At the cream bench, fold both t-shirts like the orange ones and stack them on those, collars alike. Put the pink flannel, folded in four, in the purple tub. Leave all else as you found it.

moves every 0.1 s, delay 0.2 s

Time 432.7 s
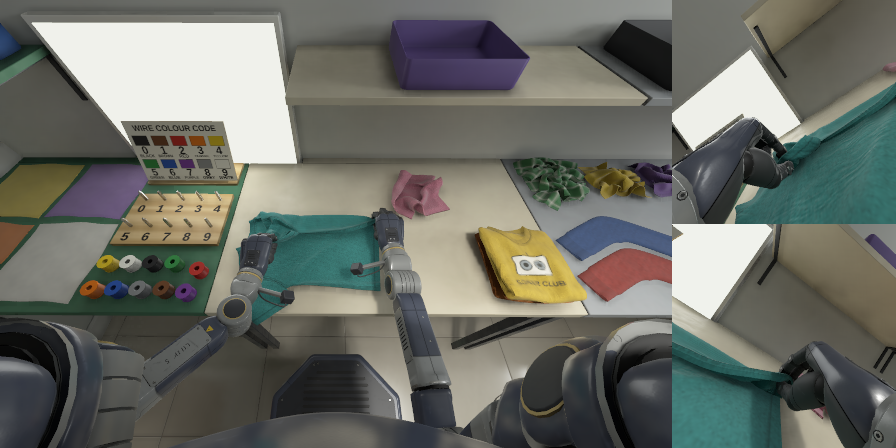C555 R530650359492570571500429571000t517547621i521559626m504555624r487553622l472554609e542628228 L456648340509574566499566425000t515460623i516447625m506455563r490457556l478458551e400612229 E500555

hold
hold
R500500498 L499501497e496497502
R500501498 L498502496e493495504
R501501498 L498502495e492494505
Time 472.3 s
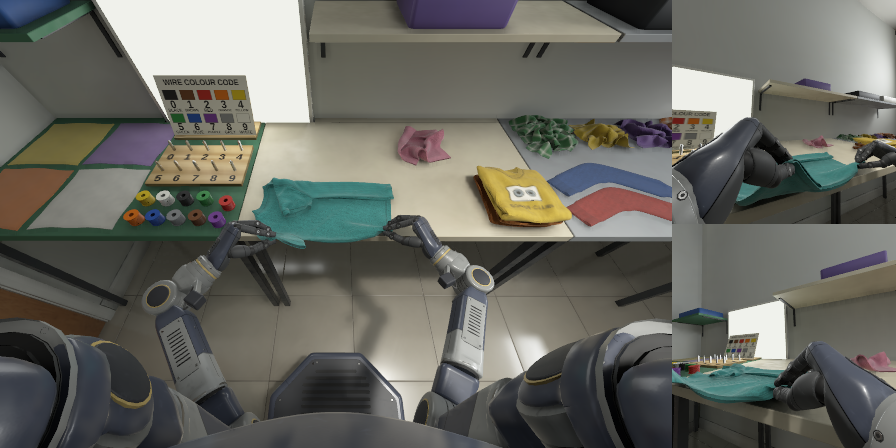C555 R535636344418544537500435576000t514536625i520549625m505549626r488547622l473549609e545630237 L461620330582544537499565424000t514464625i518450625m504451626r488453622l473451609e461628230 E500555

R501494509486500500500 L501485525486500500500
R500494509486500500500 L501489524485499500500
R501495509485500500500 L501491524485499500500
R501496509485500500500e525499511 L501491525485499500500
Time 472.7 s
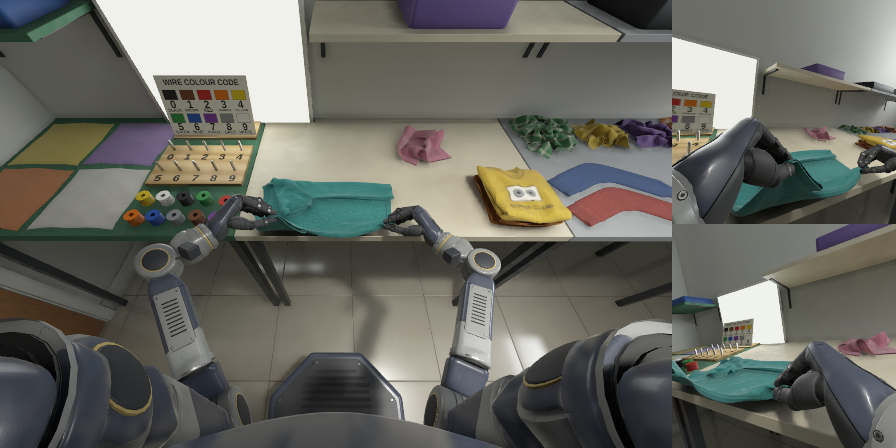C555 R536633347418551527500454589000t514536625i520549625m505549626r488547622l473549609e551631240 L461613340582551526499546411000t514464625i518450625m504451626r488453622l473451609e450630240 E500555

R501496509486501500500e528498512 L502492525486500500500
R502497509486501500500e527497514 L502494525486500500500
R500497509487500501500 L501496522487499500500
R500498508489500501500 L501497519489499500500
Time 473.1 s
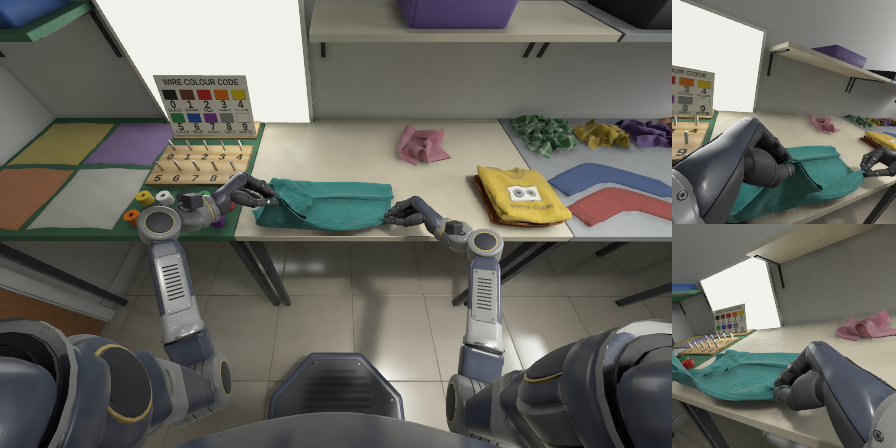C555 R536632351418556515501475597000t514537625i520549625m505549626r488547622l473549609e561630245 L462610351582556514499525403000t514464625i518450625m504451626r488453622l473451609e439630253 E500555

R500499505492500500500 L500498514492500500500
R500499503495500500500 L500498509495500500500
R500499501497500500500 L500499504
hold
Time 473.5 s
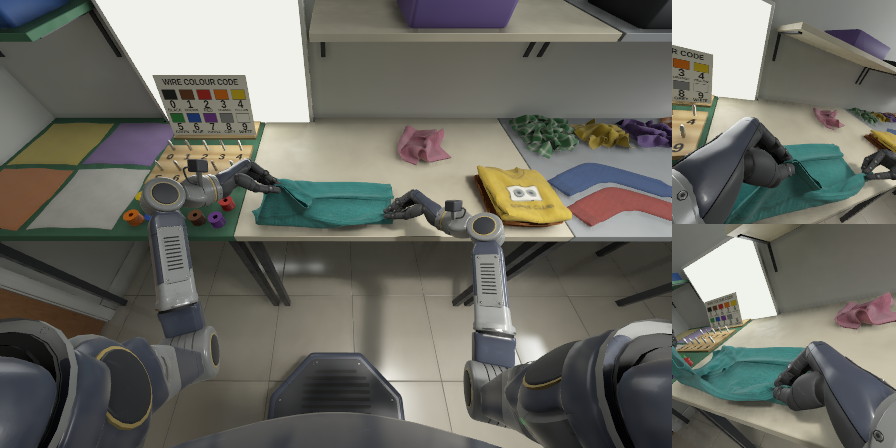C555 R536632354418557506500490599000t514537625i520549625m505549626r488547622l473549609e569628250 L462609359582557505499510401000t514464625i518450625m504451626r488453622l473451609e432626265 E500555

R500499499 L500499499500500500500
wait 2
L500500499
hold
R500499497 L500500497 B501500500
R500500494 L500499494 B504500500
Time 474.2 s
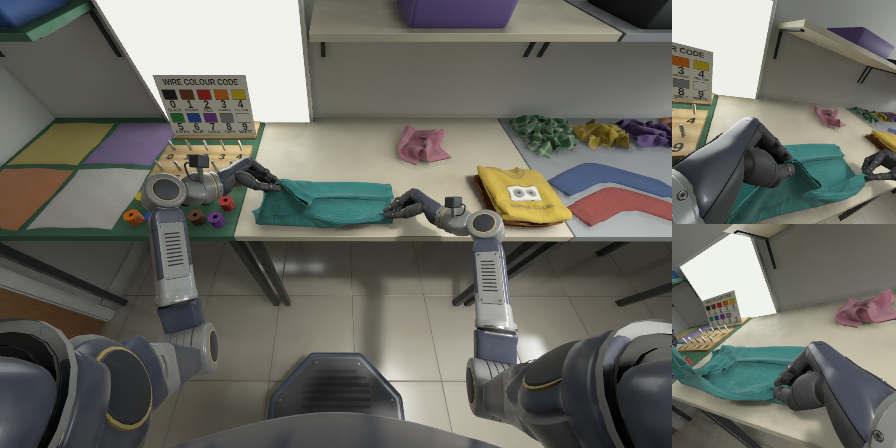C555 R536631354418557505500491600000t514537625i520549625m505549626r488547622l473549609e571628252 L462609359582557505500509400000t514464625i518450625m504451626r488453622l473451609e431626267 E500555

R500500492 L500499492 B507500500
R499500491 L499500490 B510500499
R499500488 L499500488 B512500499
R500499486 L500499486 B514500499
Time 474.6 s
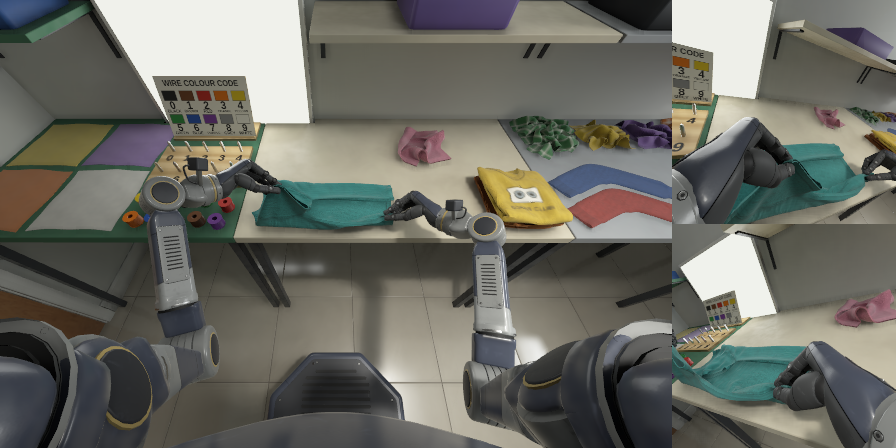C555 R536631352418557505501491600000t514537625i520549625m505549626r488547622l473549609e569629250 L462609357582557505500509400000t514464625i518450625m504451626r488453622l473451609e432626265 E500555

R500499486500499500500 L500500485 B514500500
R500499486 L499500486 B513500500
R500499487 L499499487 B512500499
R500500489 L500499488 B510500499
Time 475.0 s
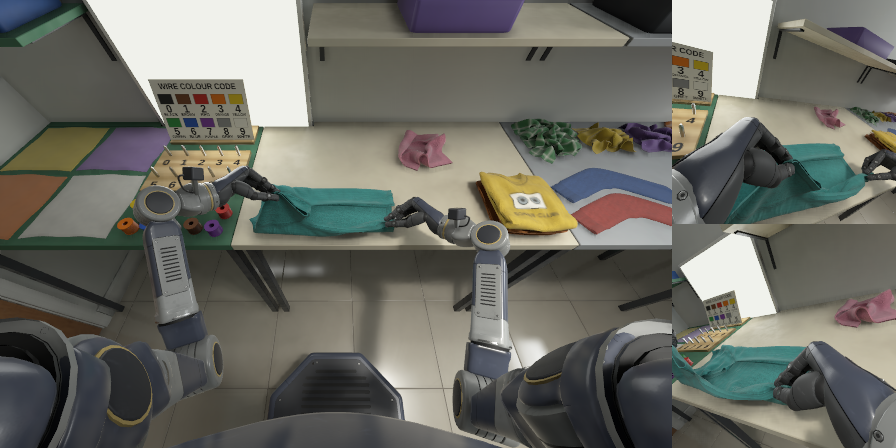C555 R536631347418557505500491600000t514537625i520549625m505549626r488547622l473549609e564630245 L462610351582557505500509400000t514464625i518449625m504451626r488453622l473451609e434628260 E500555

R499500492 L500499491 B508500500
R500499494 L500499495 B505500500
R500499497
hold
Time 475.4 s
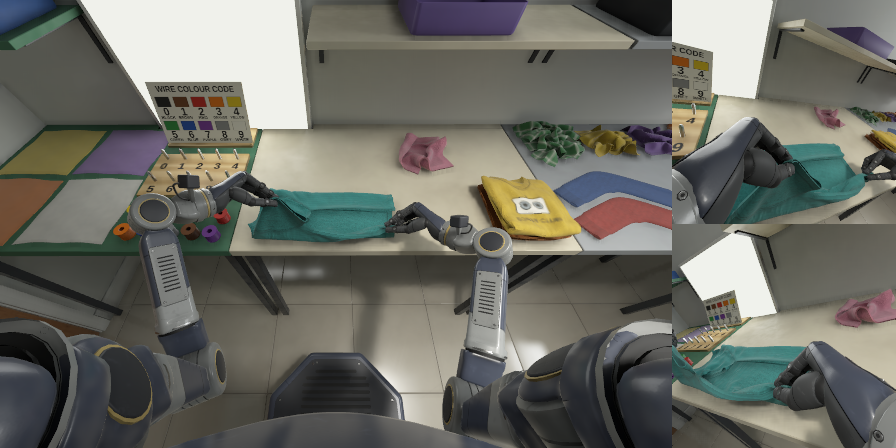C555 R536632343418557505500491600000t514537625i520549625m505549626r488547622l473549609e559630243 L462609347582557505500509400000t514464625i518449625m504451626r488453622l473451609e436629257 E500555

hold
hold
hold
hold
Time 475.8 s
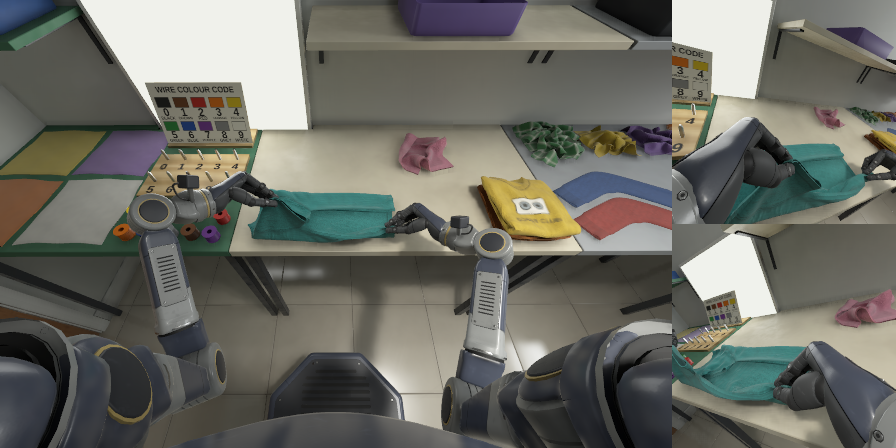C555 R536631342418557505500491600000t514537625i520549625m505549626r488547622l473549609e559630243 L462609347582557505500509400000t514464625i518449625m504451626r488453622l473451609e436629258 E500555

hold
hold
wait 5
R500499500498500500500 L500499502498500500500
R501500502496500500500 L500500506496500500500
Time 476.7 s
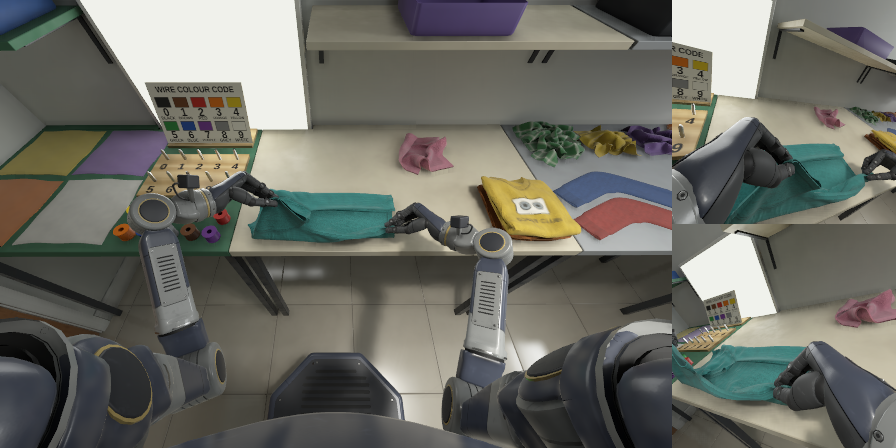C555 R536632342418557505500491600000t514537625i520549625m505549626r488547622l473549609e559630243 L462609347582557505500509400000t514464625i518449625m504451626r488453622l473451609e436629258 E500555

R501500504493500500500 L500500510495500500500
R501500505490500500500 L500501514493500500500
R501501506488500500500 L500503517490500500500
R502501507487500500500 L500504519489499500500
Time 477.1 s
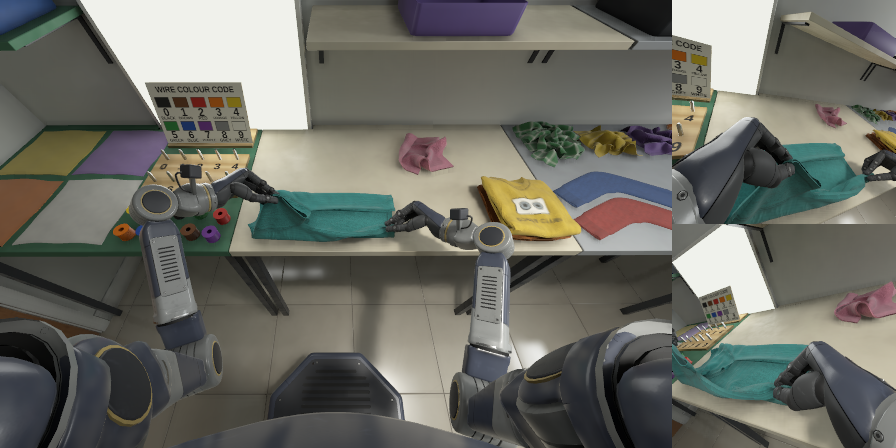C555 R536632344418557500500500600000t514537625i520549625m505549626r488547622l473549609e562630245 L462610351582557501500503400000t514464625i518449625m504451626r488453622l473451609e434628261 E500555

R502501508486500499500 L500505520489499500500
R502502507486500499500 L500506520488500500500
R502502507486500500500 L500507519488500500500
R501502507486500500500 L500508519488499501500
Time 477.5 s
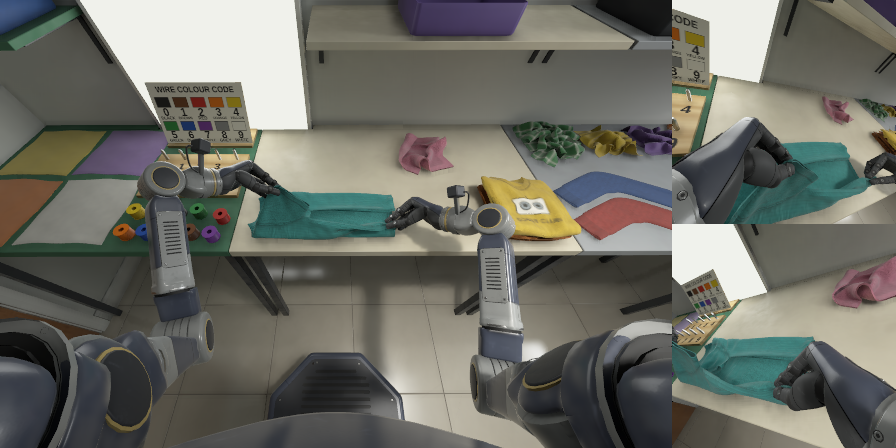C555 R537632347418557488500520598000t514537625i520549625m505549626r488547622l473549609e573627253 L462612359582556492500486401000t514464625i518449625m504451626r488453622l473451609e429623271 E500555

R501503507486500500500 L500510519487500501500
R502504507486500500500 L500513519487500500500
R502504507486500500500 L501516519487500500500
R501504506486500500500 L501518518488499500500
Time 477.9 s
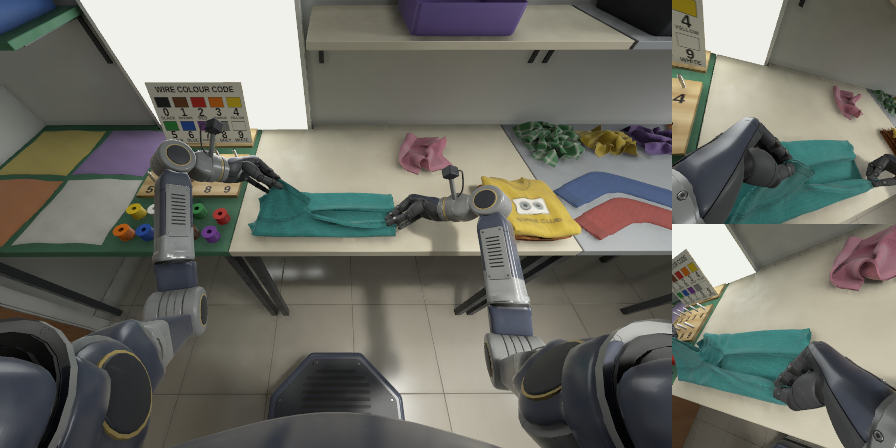C555 R537634350418552476500541591000t514537625i520549625m505549626r488547622l473549609e580623262 L462616368582554480500466406000t514464625i518449625m504451626r488453622l473451609e425617282 E500555

R501505506486501500500 L501519516488499500500
R501506505486500500500 L501519515488500500500
R501506504486500499500e508485521 L500520514489500500500
R501506504487500499500 L500521512490499501500
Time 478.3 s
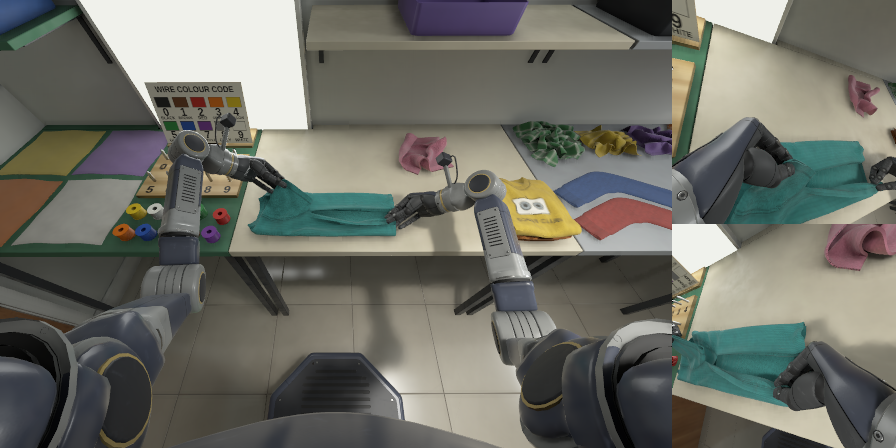C555 R538636352418546466500560580000t514537625i520549625m505549626r488547622l473549609e585618271 L462624375582549470500449414000t514464625i518449625m504451626r488453622l473451609e425610291 E500555

R501506503488500500500 L501520509492500501500
R500506502490500500500 L501517506493500500500
R500504501492500500500 L501513504495499500500
R500503500494500500500 L500509502497499501500
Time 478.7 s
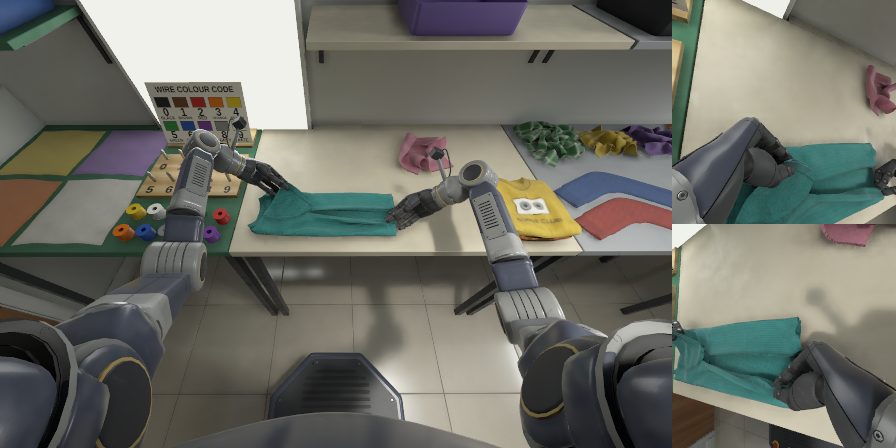C555 R538639354418538457500574567000t515537625i520549625m505549626r488547622l473549609e587612279 L463633380582544463500437423000t514464625i518449625m504451626r488453622l473451609e426602299 E500555

L500504500498500501500
hold
hold
hold
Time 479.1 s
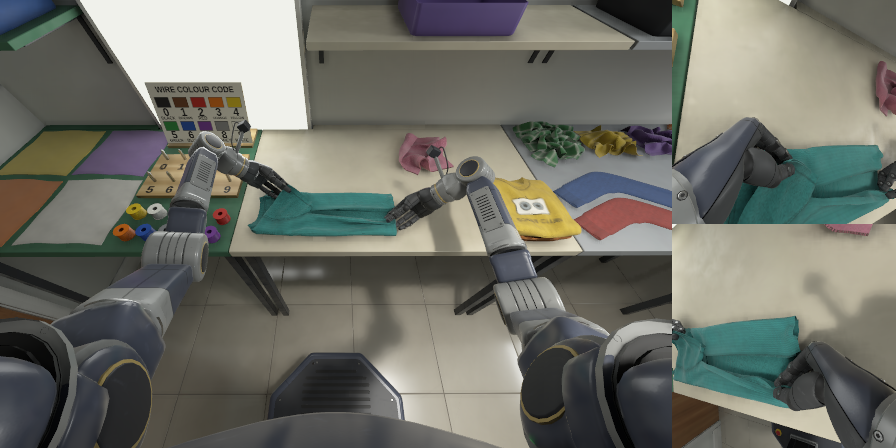C555 R538639354418536455500579562000t515537625i520549625m505549626r488544621l473549609e587610283 L463637381582543462500433426000t514464625i518449625m504451626r488453622l473451609e427599302 E500555

L500499497
R499501498 L500499495
R499500497 L500499493
L500499493
R499499496 L500498495
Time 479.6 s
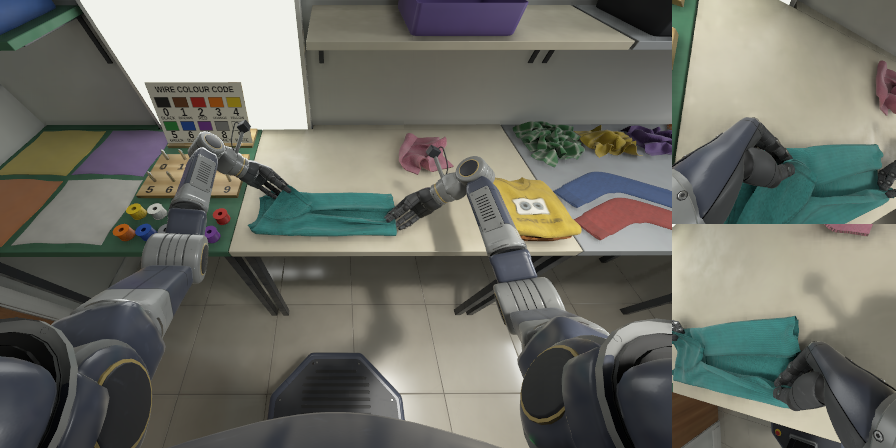C555 R538639354418536455501579562000t515537625i520549625m505549626r488544621l473549609e587610283 L463636380582543462501433426000t514464625i518449625m504451626r488453622l473451609e427600302 E500555

R499498496t503528489m500492496 L500498495m500508496
R500497496t502521492i500492497m500496497r499504500l499503501 L500498495t503480492i502510496m500503497r499497500l499497500
R500496497t501511496i501499499m500501498r500506500l499505500 L500497496t502489497i502502499m500498499r500494500l500496500
R500496497t501496499i501512500m500513500r500515500l499512500 L500496496t501504499i502489500m501487500r500485500l499482501
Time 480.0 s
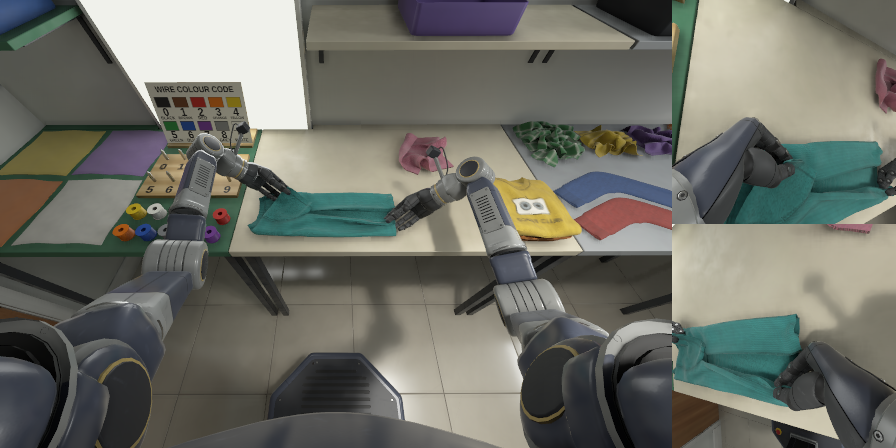C555 R538639353418536455500579562000t514537625i520549625m505549626r488546622l473549609e587610282 L463636378582543462501433426000t514464625i518449625m504451626r488453622l473451609e426602299 E500555

R500496496t500503499i501506500m500505500r500506500l500505500 L500496496t500499500i500495500m501494500r500493500l500494500
R500497496t500493499i500513498m500512500r499512500l500509500 L500497496t499509500i500487499m501488499r500489500l500491500
R501498497t500497500i500505500m500503500r500507500l501504500 L500497497t500503500i500496500m500497500r500497500l501498499
R501497497t500489500i500511500m500511500r500514500l500510500 L499496497t500511500i500490500m500490500r500490500l500493500
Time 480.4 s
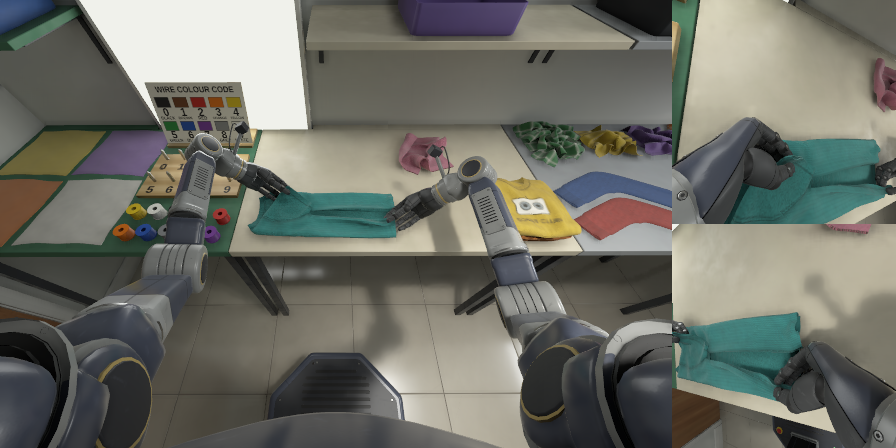C555 R538637352418536455500579562005t515537624i521555625m504557626r488556621l472559609e587611281 L463635377582543462501433426007t515464624i521443626m504442626r488442622l472439610e426603299 E500555

R502498498t500491500i500508501l500509500 L498497497r500491500l500492500
R505499498r500514500 L496497498r500493500l500492500
R509500499t500497500i500502500m500502500 L494497499t500501500i500499500m500499500r500498500l500496499
R514500499t500498500i500501500m500501500r499510500l500502500 L490496499t500501500i500499500m500499500r500499500l500498500
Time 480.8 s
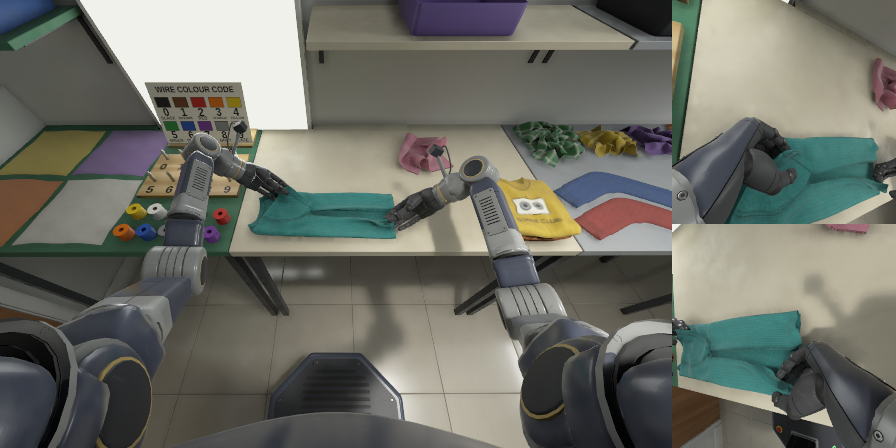C555 R538636352418536455500579562024t515528624i521566625m504567625r488566621l472568609e587611281 L462634376582543462501433426025t515473625i521433626m504433625r487433622l472433610e426604298 E500555

R518500499i500501500m500502500r499509500l500502500 L488496499t500501500m500499500r500499500l500498500
R519500499r499509501 L486494499
R518499499t500498500i500502500m500502500r498509501l500502500 L485493498t500502500i500498500m500498500r500498500l500498500
R515497500501499499500 L486492498502501500500r500499500
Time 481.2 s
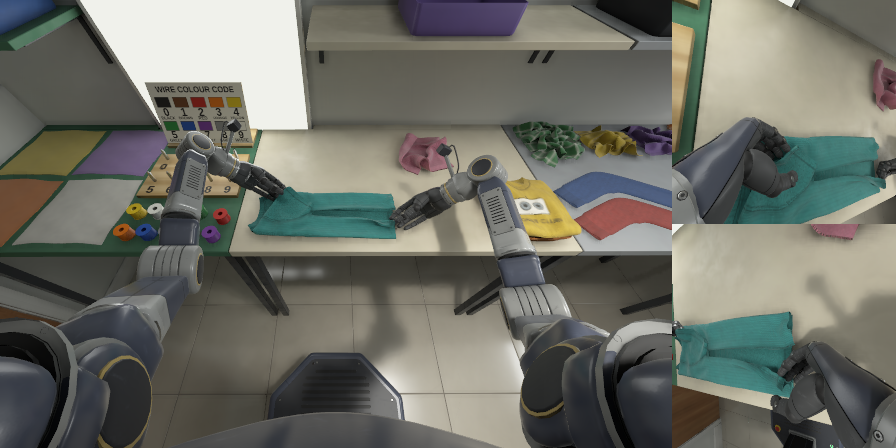C555 R543635351418536455500579562030t515524624i521569625m504569625r489571620l472572609e589610280 L458633376582543462501433426030t515475625i521431626m504431625r487430622l472428609e424603298 E500555

R512494500504498499500t500498500i500502500m500502500r498507501l500502500 L487491499504501501500t500503500i500498500m500498500r500498500l500498500
R510492500507498498500r498504501 L488489498506502503500t500502500
R508489501510497497500t501498500i500502500m500502500r499501501l500502500 L488488497507503504500t500503500i500498500m500498500r500498500l500498500e491499497
R506487501513496496500r501495500e507497496 L489488497509504504500m500498500r500498500e491500495
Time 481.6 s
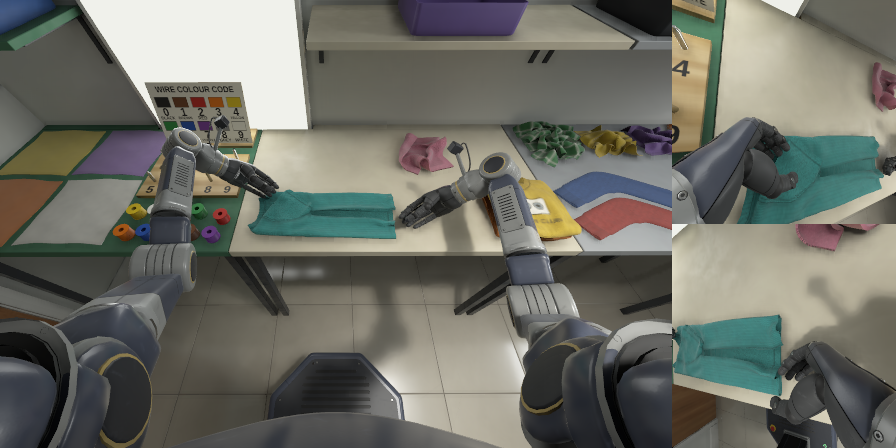C555 R550634351419537455500577564034t514523624i521571625m504571626r487579621l472574609e591609280 L452630376581545462500435424034t515477625i521429626m504429625r487428622l473426609e421602298 E500555

R505485502515496495500t500497500i500503500m500502500l500502500 L491487497511504505500t500502500i500498500m500497500r500498500l500498500
R503486502514496495500i500502500 L493488497511503505500m500498500
R501488501513496496500i500502500m500502500r500499500l500502500 L495490498510503505500t500502500i500498500r500498500l500498500
R500490500510497496500 L496492498508503504500r500499500
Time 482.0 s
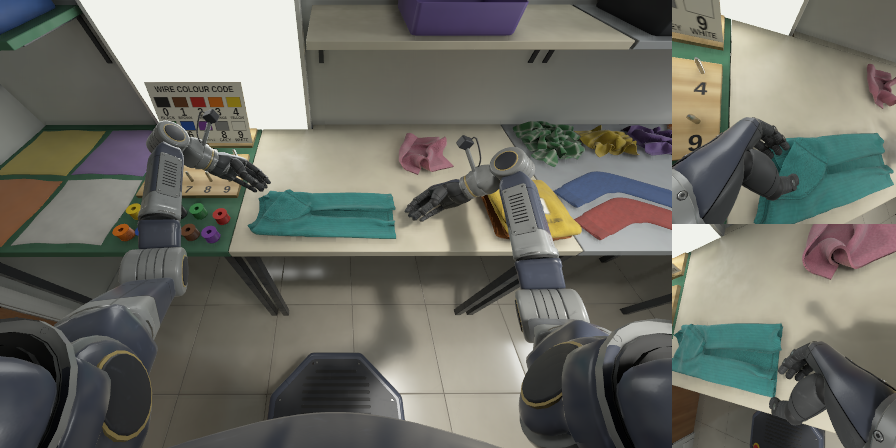C555 R553629353424550459500564577038t515521624i521573625m504573626r487576622l472576609e593609278 L447625375576555465500446416038t515480625i521427626m504426625r487426622l473424609e418602295 E500555

R500493500507498497500 L498494498506502503500
R500496500504499499500
hold
L500499499
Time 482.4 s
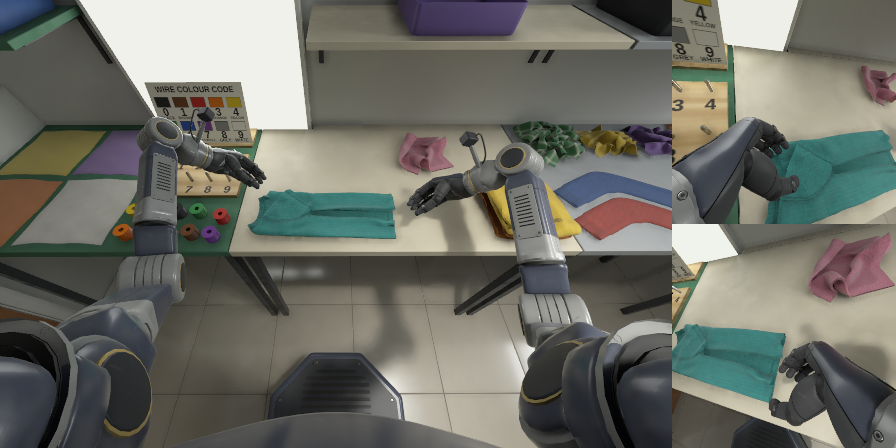C555 R553625353429561464500551586041t515519624i521575626m504575626r487575622l472577609e594609276 L445622375571564470500457410042t515481625i521425626m504425626r487425622l473422609e417604293 E500555

hold
B501500500
B508501500
B520502501
B532503502
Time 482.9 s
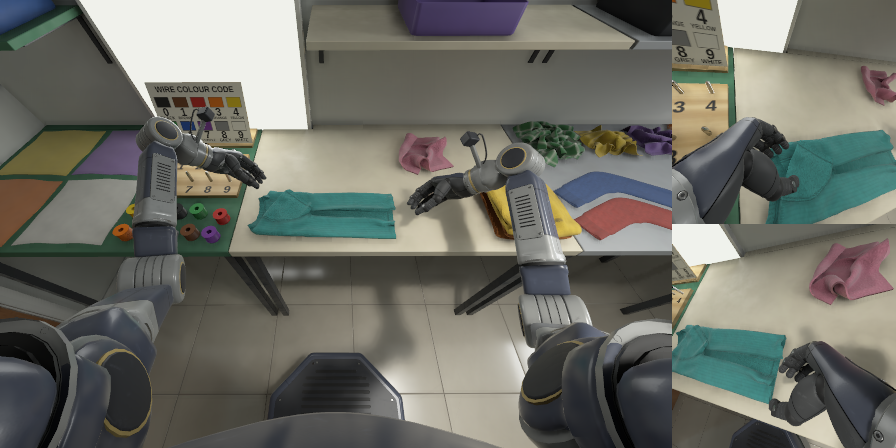C555 R553625354429561464500550587041t515519624i521575626m504575626r487575622l472577609e594609276 L445621375571564470500457410042t515482625i521425626m504425626r487425622l473422609e417604293 E500555

B538503502
B536503501
B526502501
B512501501
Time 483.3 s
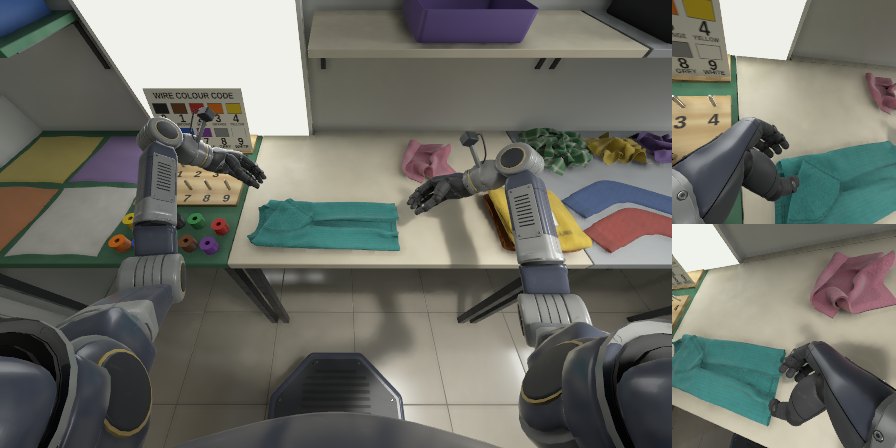C555 R553625354429561464500550586041t515519624i521575626m504575626r487575622l472577609e594609276 L445622375571564470500457410042t515482625i521425626m504425626r487425622l473422609e417604294 E500555

hold
hold
hold
hold
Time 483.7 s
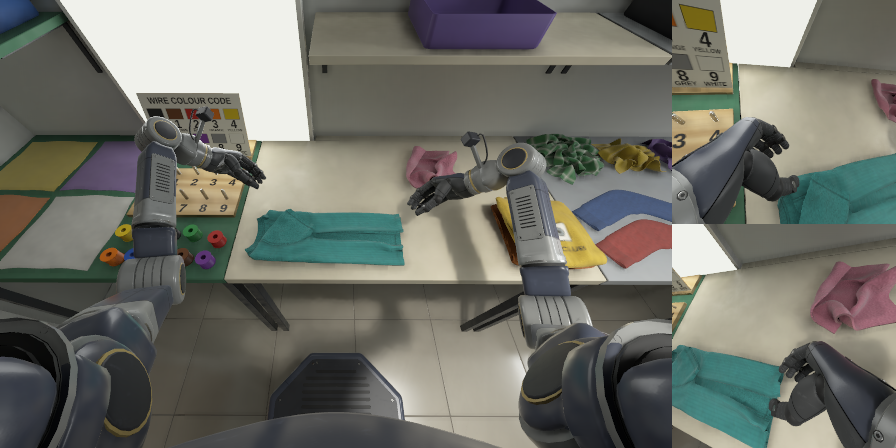C555 R553625353429561464500550586041t515519624i521575626m504575626r487575622l472578609e594609274 L445621374571564470500457410042t515482625i521425626m504425626r487425622l473422609e417605292 E500555

hold
hold
hold
hold
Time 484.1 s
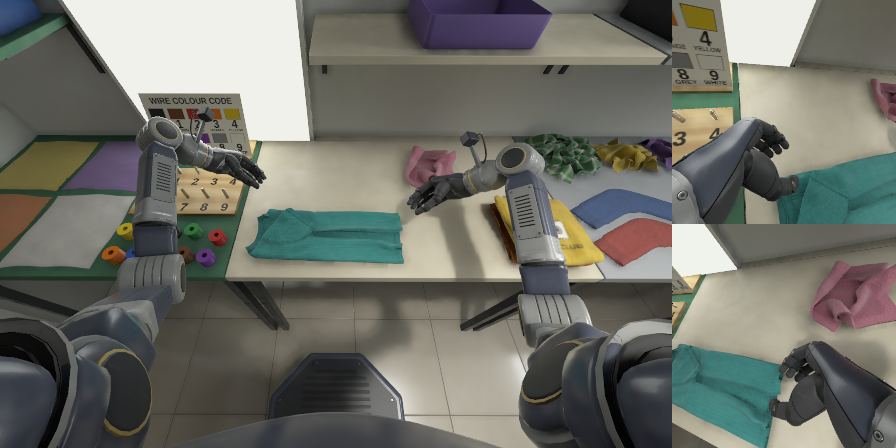C555 R553625354429561464500550586041t515519624i521575626m504575626r487575622l472578609e594609276 L445622375571564470500457410042t515482625i521425626m504425626r487425622l473422609e417604293 E500555

hold
R499500499501500499500t500499500r500501500l500501500 L501500498501502501500m500499500r500499500
R497499498502500498500t500497500i500502500m500502500r500502500l500502500 L503499496502505502500t500502500i500498500m500498500r500498500l500498500
R496498497503499497500 L505498494502508503500m500498500
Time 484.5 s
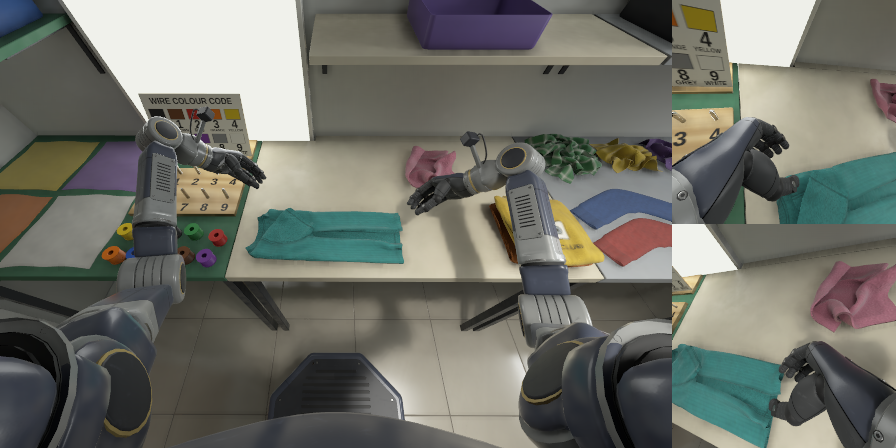C555 R553625354429561464500550586041t515519624i521575626m504575626r487575622l472578609e594609276 L445621375571564470500457410042t515482625i521425626m504425626r487425622l473422609e417604293 E500555

R496499496503499496500t500497500i500503500m500503500r500503500l500503500 L506498493503511505500t500503500i500497500m500497500r500497500l500497500
R494499495504500495500 L507499492504513506500
R493499495505500495500t500497500i500503500m500503500r500504500l500503500 L508499491505515506500t500503500i500497500m500497500r500497500l500497500
R493499495505499494500 L509499490505516505500m500497500r500497500
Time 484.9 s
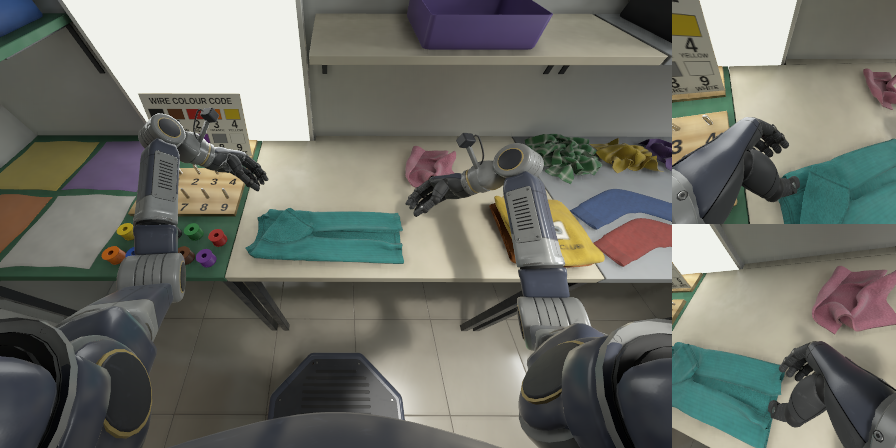C555 R552625353432565466501547588046t515516624i521577625m504578626r487578622l472580609e594610275 L447621372564568464491460409046t515483625i521423626m504423626r487422622l473420609e417604294 E500555

R493499495504500494500t500496500i500503500m500503500r500503500l500503500 L509500490505516505500t501503500i500497500l500497500
R493499495504500494500i500503500r500502500 L509500490506515505500t501503500i500497500m500497500r500497500l500497500
R493499495504500494500t500497500i500503500m500503500r500503500l500503500 L509499490506515505500t500504500i500497500m500497500r500497500l500497500
R493499495504500494500t501497500i500503500m500503500 L508500490506516505500t500503500i500497500m500497500r500497500l500498500
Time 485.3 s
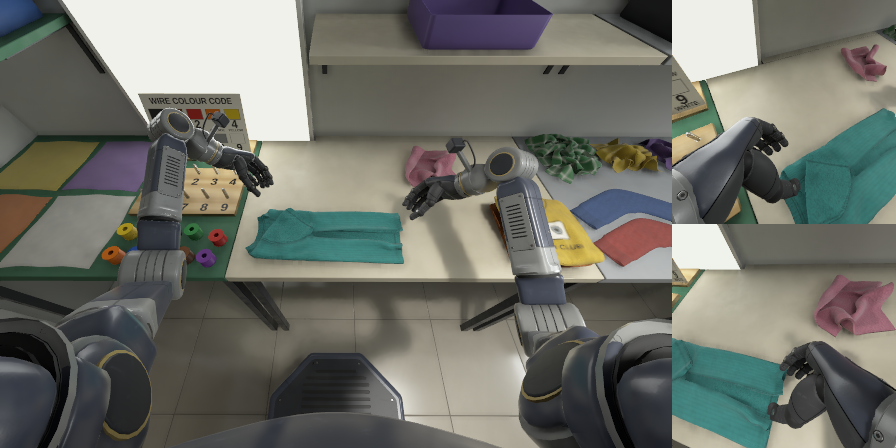C555 R549625351438573471505541591052t515513624i521580625m504581626r487581622l472583609e593612273 L450622368548576457473466410052t515486625i521420626m504419626r487419622l473417609e418603295 E500555

R493500495504500494500t501497500i500503500m500503500r500503500l500503500 L508500490507516504500t500504500i500497500m500497500r500497500l500497500
R493500495504501494500t500497500m500503500l501502500 L508500490507516504500
R493499495504501494500t500497500i500503500m500503500r500503500l501503500 L509501491506515504500t500503500i500497500m500497500r500497500l500498499
R492500495504501494500 L509501491506515503500t500502500
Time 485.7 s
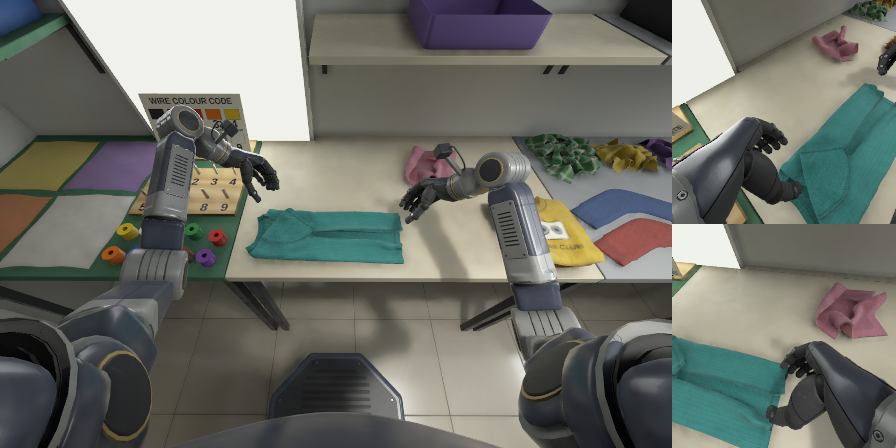C555 R547625350446580475508534594060t515510624i521584626m504584626r487585622l472587609e592613271 L453622364532583455455472415060t515490625i521416626m504416626r487415622l473413609e418603295 E500555

R492500496504500494500t500497500i500503500m500503500r500504500l500502499 L508500491506516502500t500503500i500497500m500497500r500497500l500497499
R493500496503501494500 L507500491507516502500
R493500496503501493500t500497500i500503500m500503500r500503500l500503499 L507501491507515502500t500503500i500497500m500497500r500497500l499495498
R493500496503501493500 L507501491506515501500
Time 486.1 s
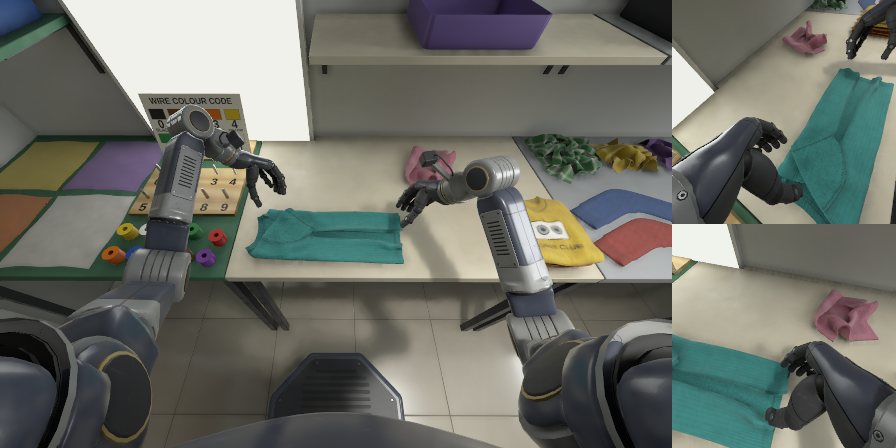C555 R544626348453586481512527595066t515507624i521587626m504587626r487588622l473590609e590615270 L456623361517589457437477426066t515493625i521413626m504413626r487412622l473413610e419603295 E500555

R493500496503501494500t500496500i500503500m500503500r500503500l500503499 L507501491506516501500t500503500i500497500m500497500r500497500l499497499
R493500496503502494500t500497500e500498503 L507501492506516501500e498499500
R493500497503502494500t500496500i500503500m500503500r500503500l500502499 L508501492507516500500t500504500i500497500m500496500r500496500l499494498
R492500497503502493500 L507501492507516500500
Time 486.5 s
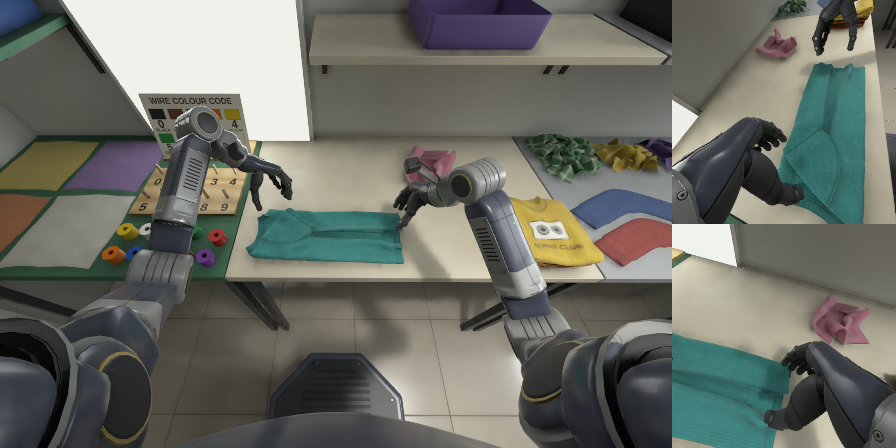C555 R541626347462591486517522596072t515504624i521590626m504590626r487591622l473593608e589615270 L459624358505593464421482441072t515496625i521410626m504410626r487409622l473410609e420604295 E500555

R491501496502501493500t500497500i499504500m500504500r500503500l500503499 L507501491507516500500t500504500i500496500m500496500r500496500l500497499
R492501497502502493500 L507501491507516499500
R492501497503502492500t500497500i500503500m500504500r500504500l500503499 L507502492507517498500t500503500i500497500m500497500r500497500l500498499
R492501497503502492500i500502500 L507502492507517498500l500498499
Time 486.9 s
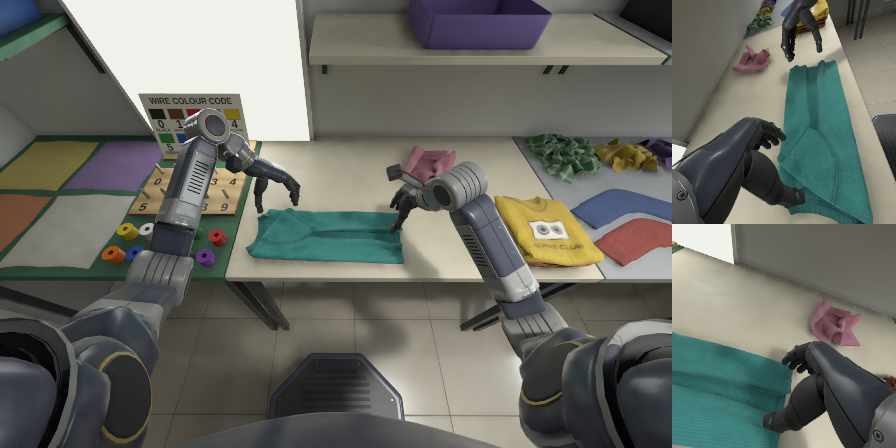C555 R538627346471595491521516596079t515500624i521594626m504594626r487594622l473595607e589615272 L462624355497596474409487461080t515501625i521406626m504406626r487405622l472404607e419605294 E500555

R492501497502502492500t500497500i500503500m500503500r500503500l500502499 L507502492506517498500t500503500i500497500m500497500r500497500l500497498
R492502497502502493500 L506503492506517498500
R492502498502503493500t500497500i500502500m500503500r500503500l499502499 L506503493506517497500t500503500i500497500m500497500r500497500l499496498
R493503498502503493500 L506503493505516497500
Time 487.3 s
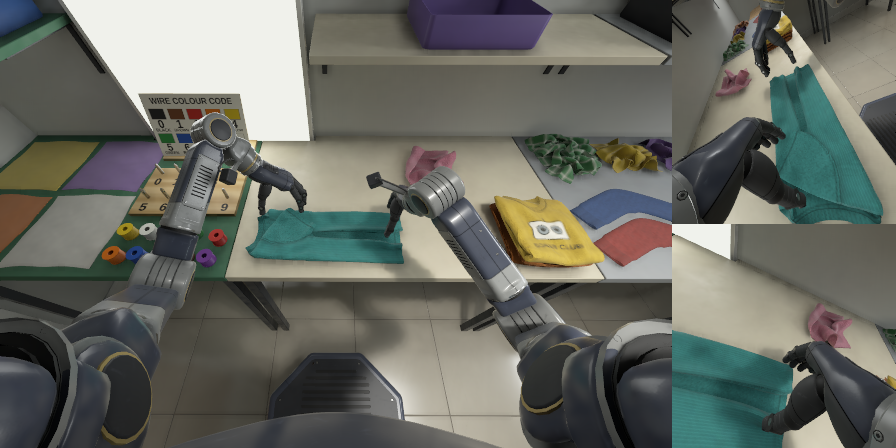C555 R535628346482598495526510596086t515496624i521598626m504598626r487598622l473598606e587614276 L464626352495599485402492484087t515504625i521403626m504403626r487402622l473404606e420606293 E500555

R493504498502503493500t500498500i500502500m500502500r501502500l499503499 L506504493505516497500t500502500i500498500m500498500r500498500l499495498
R493504497501503494500 L505505493504516497500
R493504497501503495500t500499500i500502500m500501500r500502500 L505506494503516497500m500498500r500498500l500497498
R494505498501503496500r500501500 L504506495503516498500
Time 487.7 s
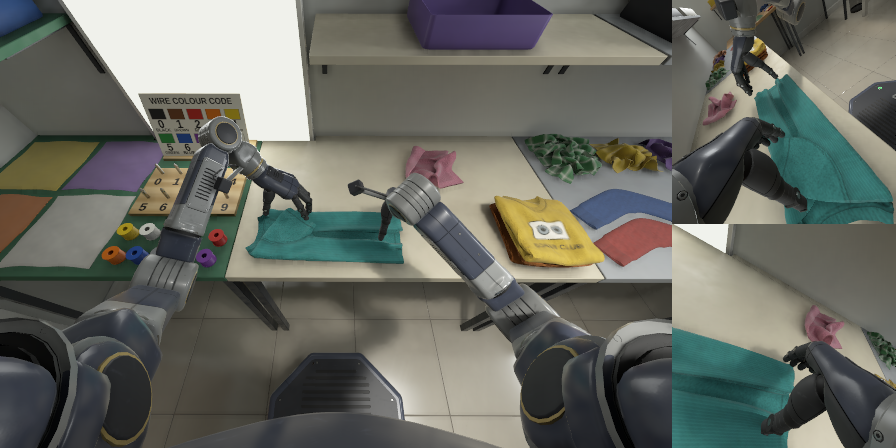C555 R532629345493600499531504595092t515493624i521600626m504601626r487601622l472599605e585613279 L467627350496600495400497509093t515507624i521399626m504400626r487399622l472402606e421607293 E500555

R495506498501503497500 L504507495502516498500
R496507498500503498500e497499504 L503508496501516499500l500501501
R497509498500503499500e498500502 L503511496501515499500
R498515498500503500500e497504496 L502517497500513500500l500500501
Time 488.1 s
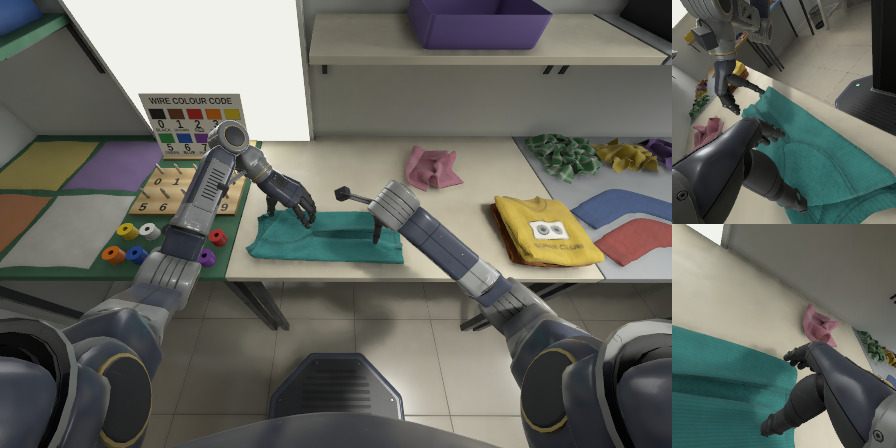C555 R530631345499600500535500594095t515492624i521602625m504601626r488602622l472601604e582613282 L469631348499600499406500533094t515508624i521400626m504398626r487397622l472399604e422606294 E500555

R498521498500503500500e497507491 L502523497500511500500l500499499
R500520499 L501521498500508500500
R500516499500501500500 L500516499500506500500
R500508499 L500508499
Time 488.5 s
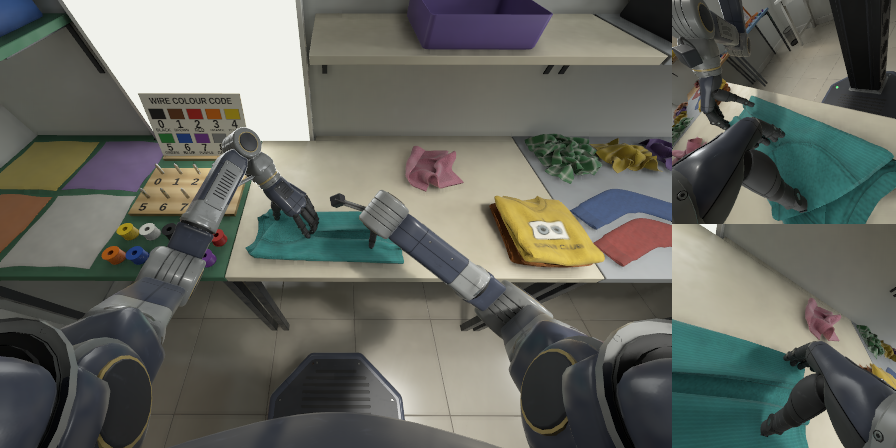C555 R529638344500600500540500592095t515492624i521602625m504601626r488602622l472601604e581615281 L470638347500600500414500552094t515508624i521400626m504398626r487397622l473400605e424605296 E500555

hold
Ri500499500
Li500498499
Lm501500499
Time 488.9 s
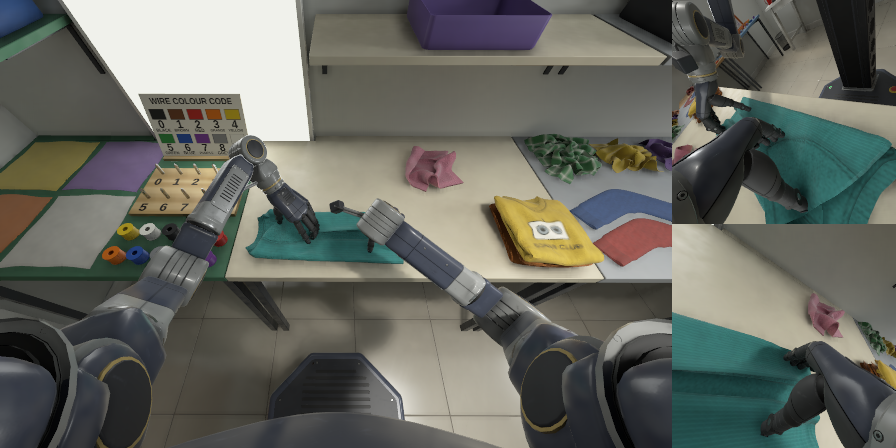C555 R529642344500600500541500591095t515492624i521603625m504602626r488602622l472601604e580616279 L470642347500600500417500556095t515508624i521399626m503398626r487397622l473402605e424605296 E500555

R500500501500499500500 L500501497500498500500
R500500504500496500500m501500499 L500501495500496500500t500501500
R499500507500493500500 L500501493500493500500i500496498
R499500510500491500500 L499501491500491501500
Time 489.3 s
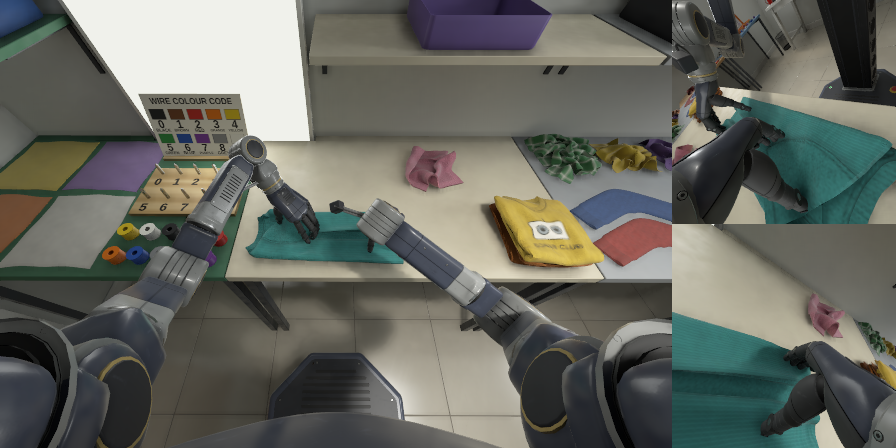C555 R528642345500600500540500592095t515492624i521602625m504602626r488602622l472601604e580616279 L470642347500600500417500556094t515508624i521401626m504398625r487397622l473402605e424606296 E500555

R499500513500489500500t501500500m500501500 L499501489500489501500t501499500i501494497e494511485
R498500514500488501500 L500501488500487500500i501494497m500500501e494512482
R497500515500487501500m500501501 L501501488500486500500t502499501i501493497
R496500515500487500500 L501501488500486500500i501492496
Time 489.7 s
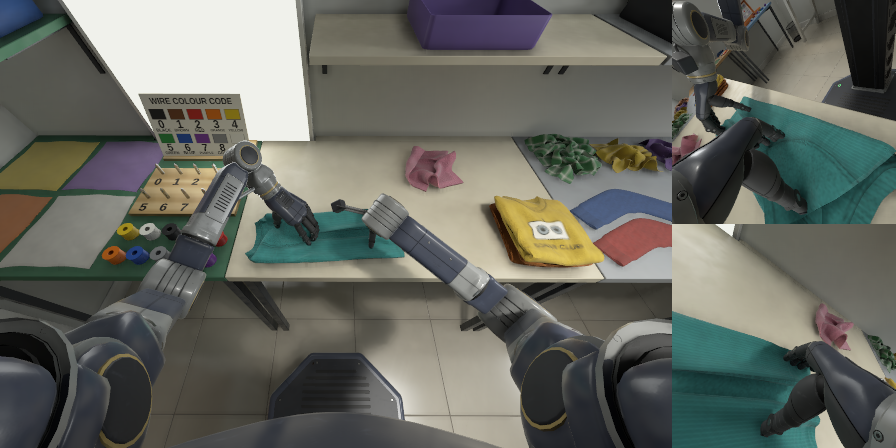C555 R528642349500600500528500596095t515492624i521602625m504602625r488602622l472601604e582614280 L470642343500600500411500545095t514509624i520401626m504398625r487397622l473402605e423610290 E500555

R496500515500487500500 L501501488500486500500i501491496
R494500515500487500500e506490510 L502501489500486500500i501491495
R493500515500487500500 L503501489499486501500t502498501i501492496
R493500515500486500500 L504501489499486500500
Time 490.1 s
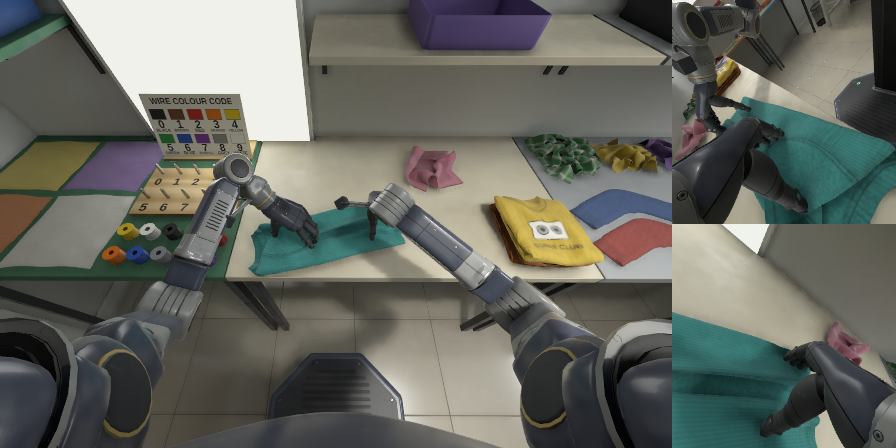C555 R526643356500600500508500600095t515491624i521602625m504602625r488602622l472601604e585611283 L470642339501600501403500526096t515509624i521397625m504398625r487397622l473402605e422616282 E500555

R493500514500486501500 L504501489500486500500i500502501
R492500514500487501500i500501500 L504501490500486500500i499507504
R491500514500487500500 L505501490500486500500i499508504
R490500514500487500500 L506501491499486500500
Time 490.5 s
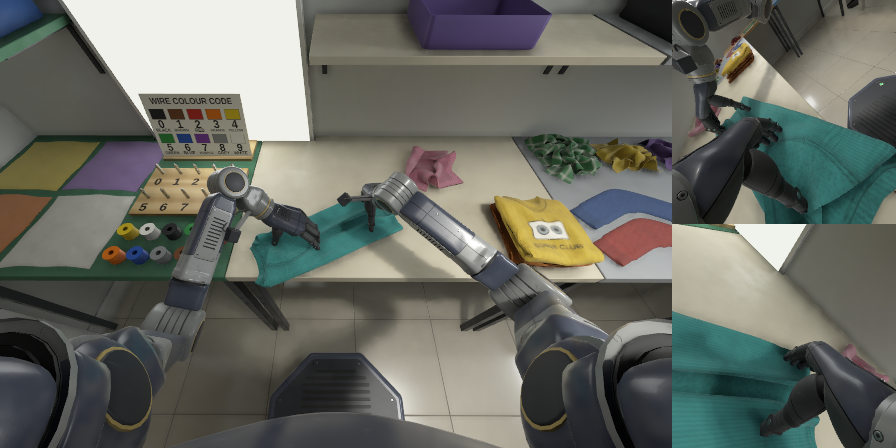C555 R523642363500600500488500599095t515491624i521602625m504602625r488602622l472601604e586607287 L472642335500600500400500506096t515509624i522390622m504398625r487397622l473402605e424621274 E500555

R489500514500487500500t499500500i500499500 L507501491499486500500i500504502
R489500513500487500500 L506501492500486500500i500504501
R489500512500487501500e497488513 L507501492500486500500
R488500512500487501500 L507501493500486500500m500498500
